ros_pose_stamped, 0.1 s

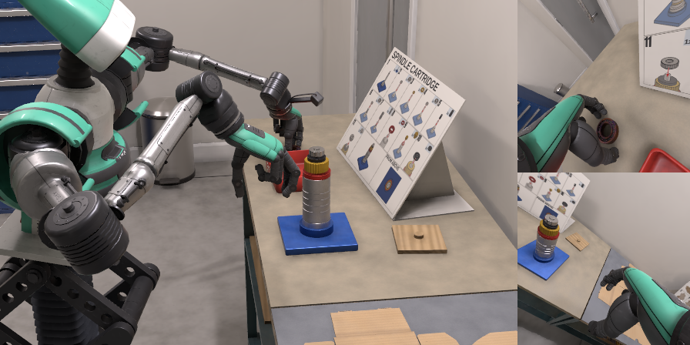R 428 -148 219, 0 0 -100, 98 19 0, 67, tips 15 6 125, 24 87 126, 6 87 126, -10 40 66, -21 39 60. L 422 540 14, 0 0 -100, -16 -99 0, 63, tips 15 -8 124, 23 -86 125, 6 -86 125, -10 -40 66, -21 -39 60. Camera 600 -1528 875, -12 91 -41, 99 12 -2
right_pose: {position: {x: 0.4285, y: -0.1480, z: 0.2192}, orientation: {x: -0.635, y: -0.772, z: -0.001, w: 0.001}}
right_gripper: {position: 0.0667}
right_thumb: {thumb_x: 0.0153, thumb_y: 0.0058, thumb_z: 0.1246}
right_index: {index_x: 0.0241, index_y: 0.0875, index_z: 0.1256}
right_middle: {middle_x: 0.0063, middle_y: 0.0875, middle_z: 0.1255}
right_ring: {ring_x: -0.0095, ring_y: 0.0401, ring_z: 0.0658}
right_little: {little_x: -0.0214, little_y: 0.0392, little_z: 0.0600}
left_pose: {position: {x: 0.4221, y: 0.5404, z: 0.0143}, orientation: {x: 0.997, y: -0.081, z: 0.002, w: 0.000}}
left_gripper: {position: 0.0631}
left_thumb: {thumb_x: 0.0153, thumb_y: -0.0075, thumb_z: 0.1241}
left_index: {index_x: 0.0235, index_y: -0.0857, index_z: 0.1255}
left_middle: {middle_x: 0.0059, middle_y: -0.0856, middle_z: 0.1248}
left_ring: {ring_x: -0.0097, ring_y: -0.0398, ring_z: 0.0658}
left_little: {little_x: -0.0209, little_y: -0.0388, little_z: 0.0597}

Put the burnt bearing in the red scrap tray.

right_pose: {position: {x: 0.4287, y: -0.1481, z: 0.2191}, orientation: {x: -0.635, y: -0.772, z: -0.001, w: 0.002}}
right_gripper: {position: 0.0669}
right_thumb: {thumb_x: 0.0153, thumb_y: 0.0058, thumb_z: 0.1247}
right_index: {index_x: 0.0240, index_y: 0.0876, index_z: 0.1256}
right_middle: {middle_x: 0.0063, middle_y: 0.0869, middle_z: 0.1255}
right_ring: {ring_x: -0.0096, ring_y: 0.0402, ring_z: 0.0653}
right_little: {little_x: -0.0212, little_y: 0.0392, little_z: 0.0600}
left_pose: {position: {x: 0.4222, y: 0.5403, z: 0.0138}, orientation: {x: 0.997, y: -0.081, z: 0.002, w: 0.001}}
left_gripper: {position: 0.0445}
left_thumb: {thumb_x: 0.0153, thumb_y: -0.0205, thumb_z: 0.1241}
left_index: {index_x: 0.0235, index_y: -0.0747, index_z: 0.1255}
left_middle: {middle_x: 0.0059, middle_y: -0.0746, middle_z: 0.1248}
left_ring: {ring_x: -0.0098, ring_y: -0.0398, ring_z: 0.0657}
left_little: {little_x: -0.0207, little_y: -0.0387, little_z: 0.0597}
